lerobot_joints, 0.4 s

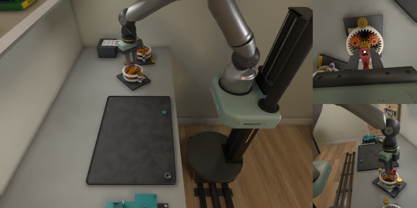R joints -13 33 -31 96 20 57 25, 565 -91 112, 0 0 -100, 76 64 0, 27. Torso joints 512. Base. Camera 441 762 662, 0 -71 -71, -100 0 1
{"j1.pos": -12.8, "j2.pos": 32.7, "j3.pos": -31.1, "j4.pos": 96.4, "j5.pos": 19.7, "j6.pos": 56.8, "j7.pos": 24.6, "grip.pos": 24, "t1.pos": 512.0, "forward.pos": 0.0, "left.pos": 0.0, "turn_left.pos": 0.0}

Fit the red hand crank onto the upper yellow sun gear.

{"j1.pos": -12.5, "j2.pos": 33.7, "j3.pos": -30.5, "j4.pos": 97.2, "j5.pos": 20.4, "j6.pos": 54.8, "j7.pos": 24.2, "grip.pos": 15, "t1.pos": 512.1, "forward.pos": 0.0, "left.pos": -0.1, "turn_left.pos": 0.0}
